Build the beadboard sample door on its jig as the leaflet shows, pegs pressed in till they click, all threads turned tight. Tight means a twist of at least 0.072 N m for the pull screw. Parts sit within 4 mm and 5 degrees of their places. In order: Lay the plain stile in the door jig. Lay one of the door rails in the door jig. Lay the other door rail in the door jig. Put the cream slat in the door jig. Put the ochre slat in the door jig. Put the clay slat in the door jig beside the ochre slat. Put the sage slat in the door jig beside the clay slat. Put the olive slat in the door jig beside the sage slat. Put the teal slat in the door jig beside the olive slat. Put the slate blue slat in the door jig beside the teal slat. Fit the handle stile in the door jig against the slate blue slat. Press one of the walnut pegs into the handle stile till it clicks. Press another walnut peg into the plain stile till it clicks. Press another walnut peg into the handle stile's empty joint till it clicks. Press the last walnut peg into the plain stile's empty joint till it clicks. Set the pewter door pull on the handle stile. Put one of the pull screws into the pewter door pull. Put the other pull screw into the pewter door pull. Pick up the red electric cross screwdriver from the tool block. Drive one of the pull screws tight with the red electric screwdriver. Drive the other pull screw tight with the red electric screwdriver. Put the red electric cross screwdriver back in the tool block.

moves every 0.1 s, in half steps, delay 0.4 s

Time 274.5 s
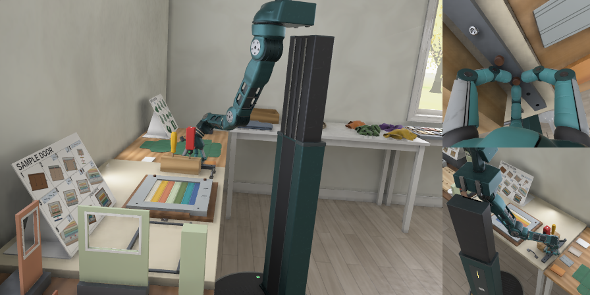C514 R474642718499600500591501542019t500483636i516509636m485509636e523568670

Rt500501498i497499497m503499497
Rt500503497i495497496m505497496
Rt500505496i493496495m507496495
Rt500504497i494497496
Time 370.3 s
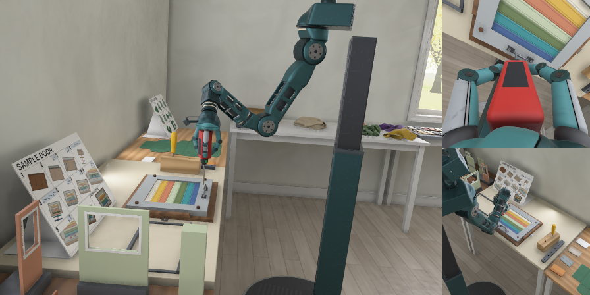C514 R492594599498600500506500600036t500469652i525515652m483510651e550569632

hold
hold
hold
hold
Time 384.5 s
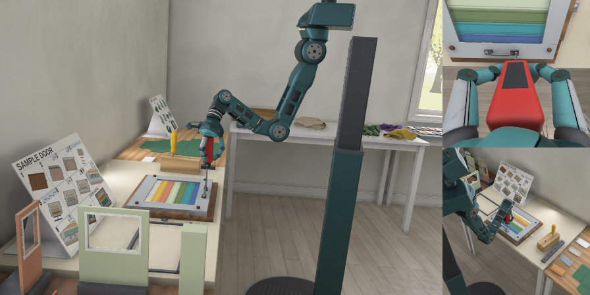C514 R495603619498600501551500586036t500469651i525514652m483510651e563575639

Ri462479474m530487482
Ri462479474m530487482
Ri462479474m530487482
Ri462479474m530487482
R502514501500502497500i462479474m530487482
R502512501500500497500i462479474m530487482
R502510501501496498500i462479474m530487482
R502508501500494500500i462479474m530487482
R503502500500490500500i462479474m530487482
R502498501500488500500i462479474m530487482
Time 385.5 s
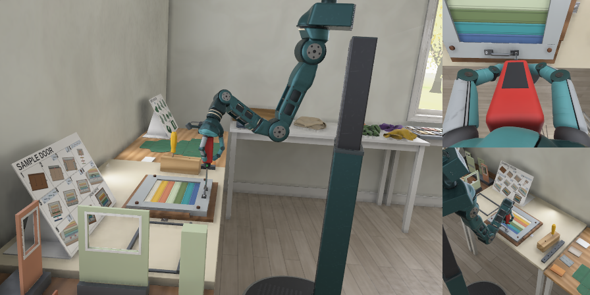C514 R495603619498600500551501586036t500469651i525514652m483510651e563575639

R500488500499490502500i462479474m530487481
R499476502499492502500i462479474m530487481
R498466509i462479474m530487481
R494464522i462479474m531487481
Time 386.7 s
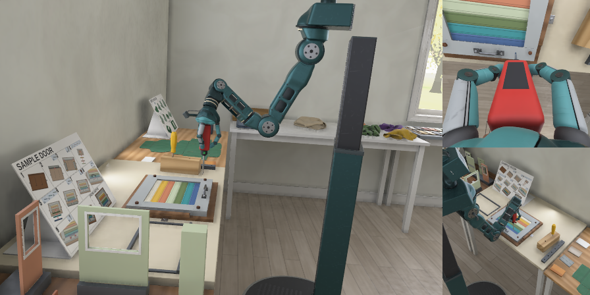C514 R489594636499600500546501589036t500469651i525514652m483510651e555572644

R460492627503512503500i462479474m531487481
R462492626502512504500i462479474m531487481
R464496617502510504500i462479474m531487481
R470498601502508504500i462479474m531487481
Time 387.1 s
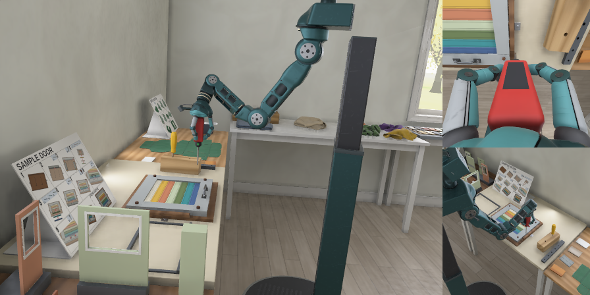C514 R482592663501600500553500585036t500469651i525514652m483510652e546566656

R478500574502506504500i462479474m531487481
R485500548502506501500i462479474m531487481
R492498522502504501500i462479474m531487481
Ri462479474m531487481
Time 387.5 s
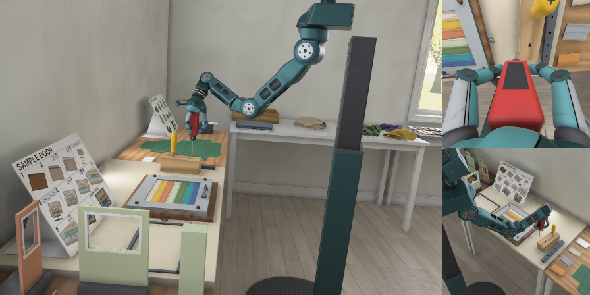C514 R474591688499600500560501580036t500469651i525514652m483510652e539558669

R501498498i462479474m531487481
Ri462479474m531487481
Ri462479474m531487481
Ri462479474m531487481
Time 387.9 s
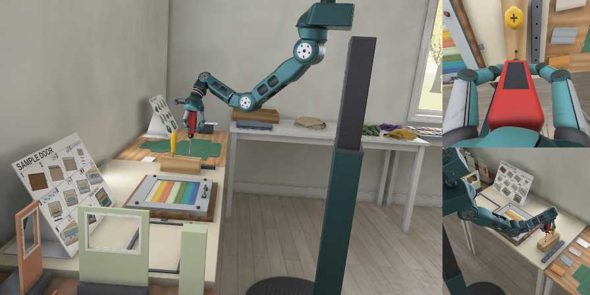C514 R471591697498600500562501578036t500469651i525514652m483510652e537552676

R498500499500498500500i462479474m531487481
R498504499i462479474m531487481
R498510499501496498500i462479474m531487481
R500516500500496497500i462479474m531487481
R500522500500496497500i462479474m531487481
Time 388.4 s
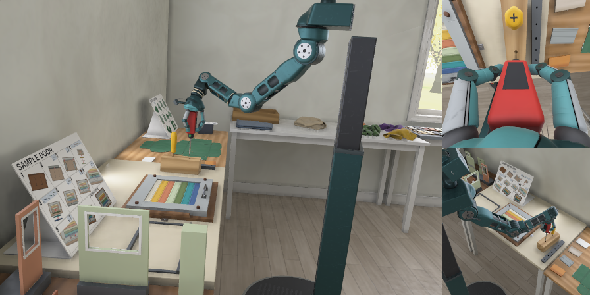C514 R471591697497600501562501578036t500469651i525514652m483510652e537552676

R500526500i462479474m531487481
R500532500i462479474m531487481
R500540500i462479474m531487481
R503548500i462480474m531487481
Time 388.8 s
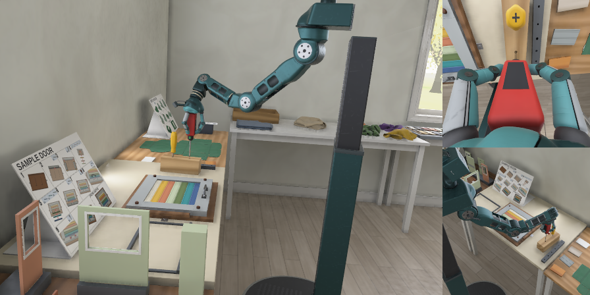C514 R471594697499600501560500580036t500469651i525514652m483510652e536552676

R506564500t500529486i463479476m532481475
R503574500
R493536502
R500516500
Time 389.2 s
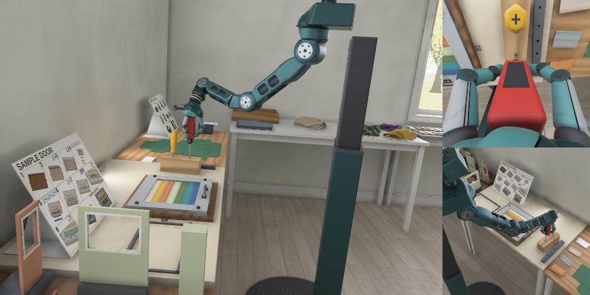C514 R470598697497600501560501580036t500470651i525514651m483510651e536552676

R504504498
R503504497t500519493i476486488m521488487
R500504500t500503499i495497499m504498498
Rt500499500i501500500m499500500
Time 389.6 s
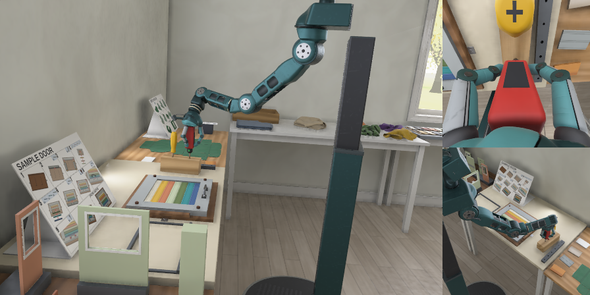C514 R471610697500600500560500580036t500469651i525514652m483510651e537553675

Rt500499500m499501500
R501498498t500499500i501501500m499501500
Rt500498500i501501500m498501500
Rt500492500i506504500m490506500
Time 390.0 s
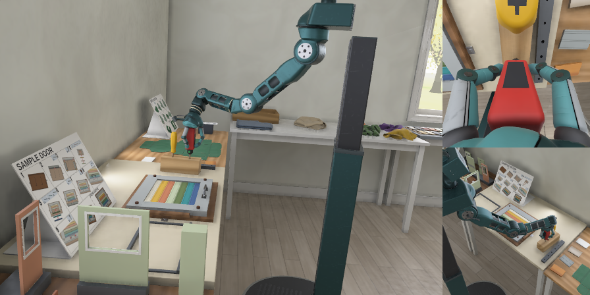C514 R471611697499600501560500580038t500468651i526515652m483510652e537553675

Rt500488500i509505499m484509500
Rt500491501i507504500
Rt500497501m491505501
Rt500502500
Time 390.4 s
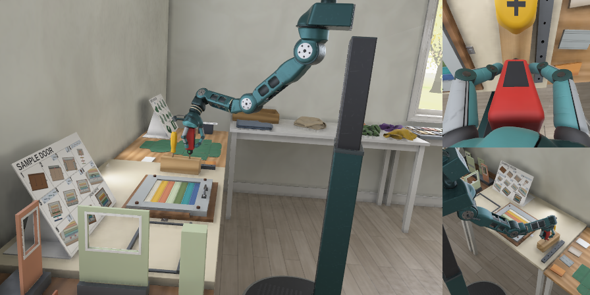C514 R471611697499600501560500580043t500465652i528516653m480511652e537553675

Rt500503500m498501500
hold
hold
R500494500t500496500i504502500m496503500
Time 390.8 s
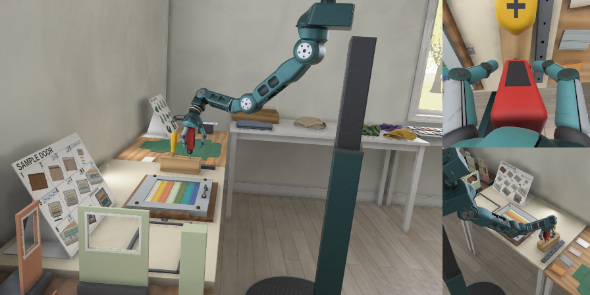C514 R471611697499600501560500580067t500456653i536521652m466520652e537553675

R500486500
R500470500
R500452500
R500434500
R500422500
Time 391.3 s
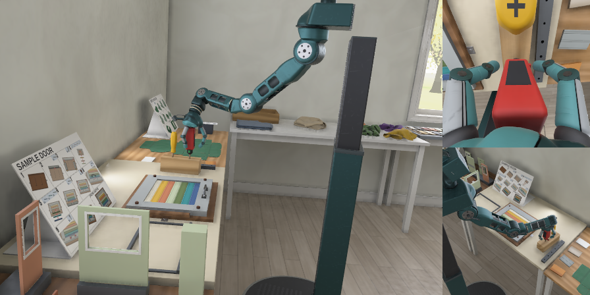C514 R471610697499600501560500580069t500456652i537521653m463521652e537553675

R500414500
R500410500
R501414498
R500420500
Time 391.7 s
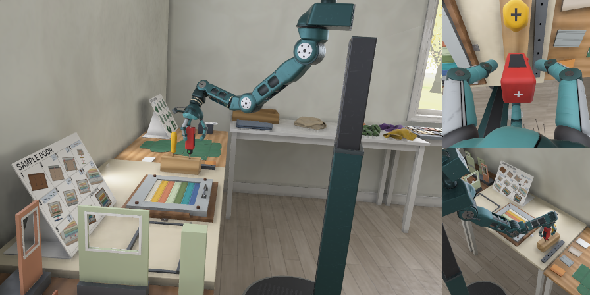C514 R471599697499600501560500580074t500454652i539523652m461523652e537553675

R500440500
R500460500
R500482500
hold
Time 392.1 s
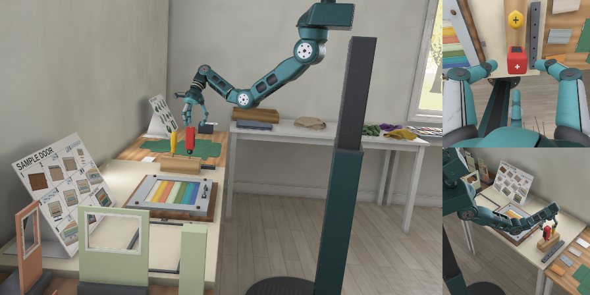C514 R471581697499600501560500580074t500454652i539523652m461523652e534549677

R500500500
hold
hold
R500490500e500490500
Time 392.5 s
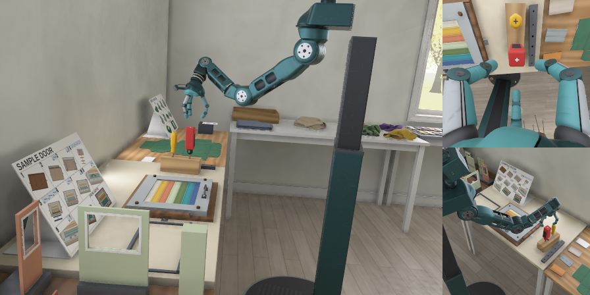C514 R471574697499600501560500580074t500454652i539523652m461523652e532545679

R500474500e500472500
R500456500e500458500
R500452500e500454500
R501454498e500456500
R500464500e501460498
R500482500
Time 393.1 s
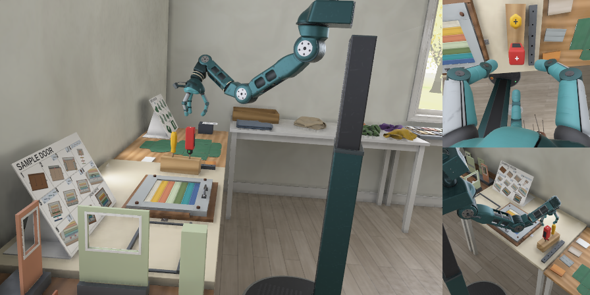C514 R471570697499600501560500580074t500454652i539523652m461523652e532543679

R500496500
hold
hold
hold
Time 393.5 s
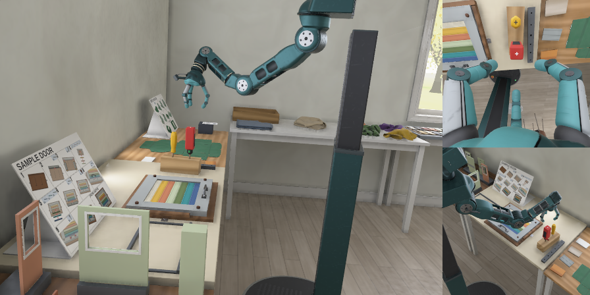C514 R471561697499600501560500580074t500454652i539523652m461523652e532534679

hold
hold
hold
hold
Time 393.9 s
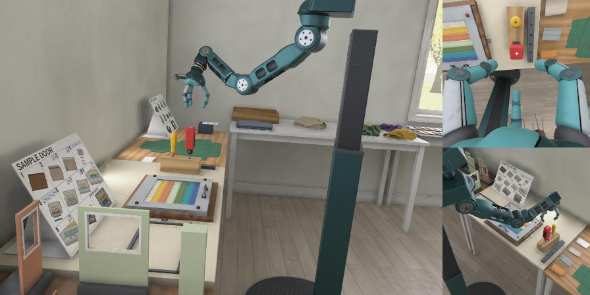C514 R471562697499600501560500580074t500454652i539523652m461523652e532533679

hold
hold
hold
hold
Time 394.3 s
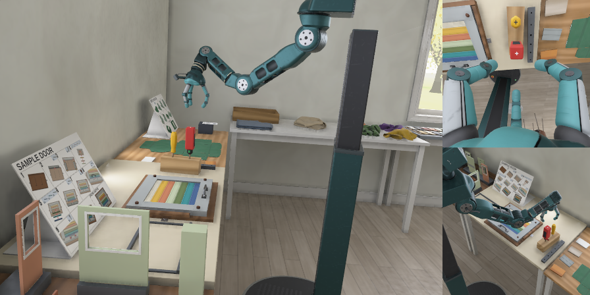C514 R471561697499600501560500580074t500454652i539523652m461523652e532533679

hold
hold
hold
hold
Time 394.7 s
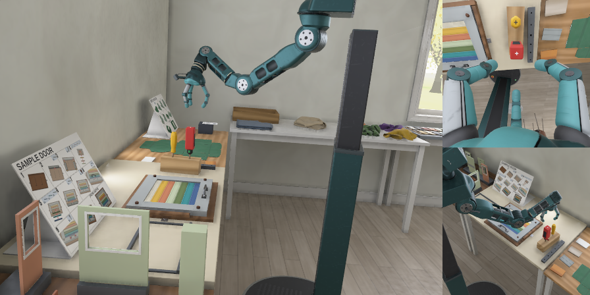C514 R471561697499600501560500580074t500454652i539523652m461523652e532533679

done
